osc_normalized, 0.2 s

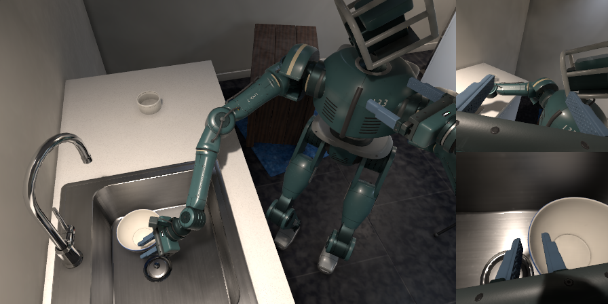R 709 -386 797, 55 -57 -61, -62 -77 16, 30. L 342 91 1368, -44 -90 -7, -90 44 3, 110. Camera 986 100 1835, -55 -35 -76, -53 85 0

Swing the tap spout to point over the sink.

[0.000, 0.000, 0.000, 0.000, 0.000, 0.000, 0.15, 0.000, 0.000, 0.000, 0.000, 0.000, 0.000, -1.00]
